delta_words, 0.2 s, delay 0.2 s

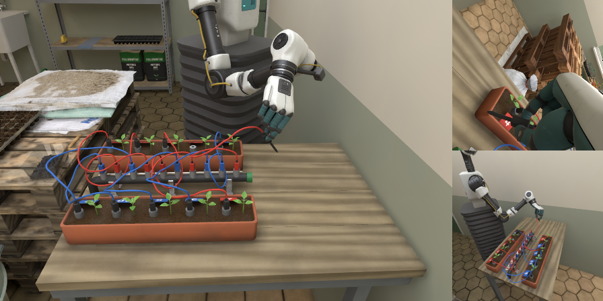R 110 369 662, -37 93 -6, 9 -2 -100, 1, tips 16 36 124, 16 58 125, 7 45 62, -10 43 55, -22 42 50. Base. Camera 586, 1 53 85, 100 -1 0

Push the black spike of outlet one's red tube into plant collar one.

R right 1 down 2 near 2 tipaway 0 close 1t501513495i502487495m500500501r500500500l501500500 B493506489
